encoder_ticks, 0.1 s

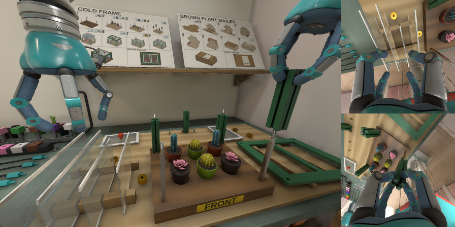R joints 127 93 -109 135 -64 70 73, 326 -276 1112, 10 16 -98, -96 26 -6, 18, tips 0 -14 123, 16 0 122, 0 17 123, -16 0 122. L joints 100 46 -83 110 -76 81 21, 392 98 1040, 0 0 -100, 48 -88 0, 61, tips 0 38 123, 37 0 123, 0 -37 123, -37 0 123. Torso joints 469. Base. Camera 168 -21 1108, 93 -22 -29, -23 -97 0
3497,3112,804,3584,1321,2841,2876,18,0,-14,123,16,0,122,0,17,123,-16,0,122,3189,2567,1102,3296,1183,2968,2291,61,0,38,123,37,0,123,0,-37,123,-37,0,123,469,0,0,2048

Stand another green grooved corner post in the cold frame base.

3490,3111,802,3586,1316,2834,2875,3,0,3,113,-9,0,107,0,-8,107,6,0,109,3189,2567,1102,3296,1183,2968,2291,62,0,38,123,38,0,123,0,-38,123,-38,0,123,469,0,0,2048
